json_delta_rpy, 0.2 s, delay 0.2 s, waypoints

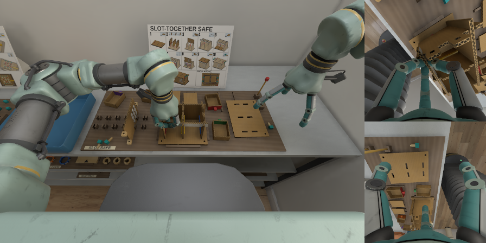R 421 -337 198, 0 0 -100, -86 51 0, 142, tips 0 -82 147, 71 41 147, -71 41 147. L 400 53 123, 5 -1 -100, 100 -1 5, 3, tips 0 13 147, 5 -5 146, -7 -5 145. Base. Head 0 54. Camera 98 -2 563, 58 0 -82, 0 -100 0

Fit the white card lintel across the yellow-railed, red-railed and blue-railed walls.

{"right": {"position": {"x": 0.1, "y": -0.2, "z": -0.1}}, "left": {"position": {"x": 0.2, "y": 0.0, "z": -0.6}, "rotation": {"roll": 0.3, "pitch": -0.1, "yaw": -0.3}, "grip": 0.03, "thumb": {"thumb_x": 0.0, "thumb_y": 1.5, "thumb_z": -0.1}, "index": {"index_x": 1.5, "index_y": -0.6, "index_z": 0.0}, "middle": {"middle_x": -1.5, "middle_y": -0.6, "middle_z": 0.0}}, "base": {"forward": -0.3, "left": 0.5, "turn_left": 0.0}, "head": {"pan": -0.4, "tilt": -0.1}}
